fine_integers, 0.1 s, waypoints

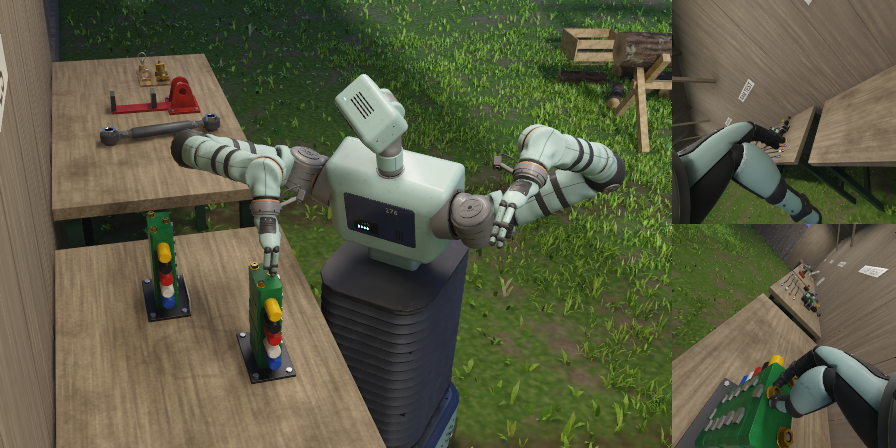R 521 -85 233, 1 -1 -100, 85 52 1, 2, tips 11 28 105, 16 48 106, 6 38 58. L 421 363 399, 33 0 -94, -94 0 -33, 81, tips 13 11 103, 20 -88 105, 5 -90 105. Base. Camera 1702 627 1157, -78 -37 -51, -45 89 4
52098,-8464,23286,15289,27313,-6,203,1131,2845,10479,1625,4820,10577,550,3796,5762,42119,36273,39944,-20356,20403,-3405,8060,1282,1071,10319,1991,-8774,10479,513,-8969,10540,0,0,0

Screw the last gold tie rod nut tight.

52028,-8452,23286,15339,27457,80,0,1698,4098,10089,1649,3700,10152,549,3790,5727,42086,36217,39977,-20406,20375,-3534,8060,1313,1079,10322,2038,-8937,10390,508,-8988,10537,0,-54,12
